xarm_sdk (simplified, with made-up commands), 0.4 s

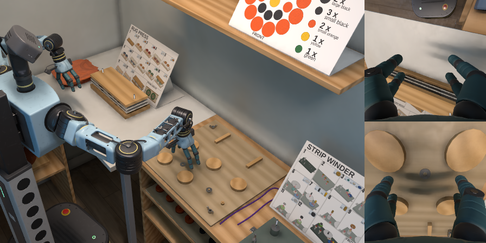R 432 -484 55, 10 -2 -100, 17 99 0, 107, tips 19 -63 132, 19 60 134, -19 64 133, -19 -64 133. L 340 162 161, 3 -31 -95, 1 95 -31, 77, tips 19 47 131, 19 -47 131, -19 -47 131, -19 48 131. Base. Camera -531 -1308 1257, 59 51 -63, 66 -75 1
right.set_servo_cartesian([432.0, -483.7, 55.0, -179.8, 5.6, 170.2])
right.set_gripper_position(814)
right.move_thumb(18.7, -62.9, 132.4)
right.move_index(18.6, 60.3, 133.5)
right.move_middle(-18.6, 63.5, 132.8)
right.move_ring(-18.6, -63.7, 132.6)
left.set_servo_cartesian([339.5, 162.3, 160.9, -162.0, 2.0, -179.8])
left.set_gripper_position(588)
left.move_thumb(18.5, 46.9, 131.2)
left.move_index(18.6, -46.6, 131.2)
left.move_middle(-18.6, -46.7, 131.2)
left.move_ring(-18.6, 47.5, 131.3)
base.move(0.0, 0.0, 0.0)

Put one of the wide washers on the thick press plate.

right.set_servo_cartesian([433.2, -484.9, 46.7, -180.0, 3.5, 167.7])
right.set_gripper_position(708)
right.move_thumb(18.7, -54.1, 131.1)
right.move_index(18.6, 53.6, 130.8)
right.move_middle(-18.6, 54.1, 130.8)
right.move_ring(-18.6, -54.1, 131.5)
left.set_servo_cartesian([339.7, 162.4, 160.8, -162.0, 2.0, -179.8])
left.set_gripper_position(591)
left.move_thumb(18.5, 47.1, 131.2)
left.move_index(18.6, -46.9, 131.2)
left.move_middle(-18.6, -47.1, 131.2)
left.move_ring(-18.6, 47.4, 131.3)
base.move(0.1, 0.0, 0.0)
